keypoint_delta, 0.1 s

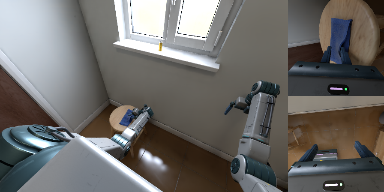R 542 545 380, 0 100 0, 87 0 -50, 110. L -116 835 589, -71 64 29, 59 76 -25, 27. Camera 1329, 0 70 71, 100 0 0

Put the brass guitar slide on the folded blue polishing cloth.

R500500500 L527464491513518494485483506
